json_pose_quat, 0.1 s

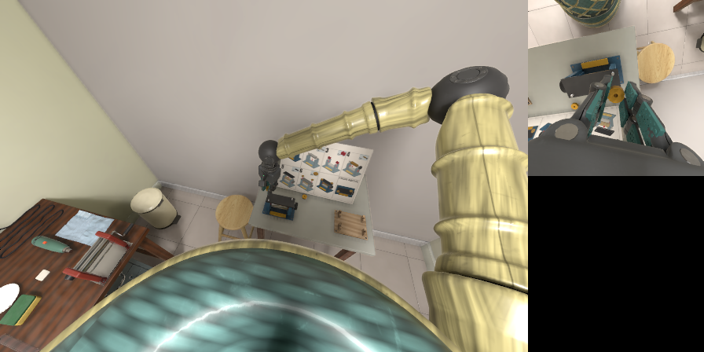R 581 107 192, 3 1 -100, 47 88 2, 24. Camera 123 17 864, 60 15 -78, 24 -97 0
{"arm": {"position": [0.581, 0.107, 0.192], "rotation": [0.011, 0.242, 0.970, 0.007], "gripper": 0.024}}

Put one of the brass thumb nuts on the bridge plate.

{"arm": {"position": [0.569, 0.103, 0.180], "rotation": [0.004, 0.231, 0.973, -0.004], "gripper": 0.019}}
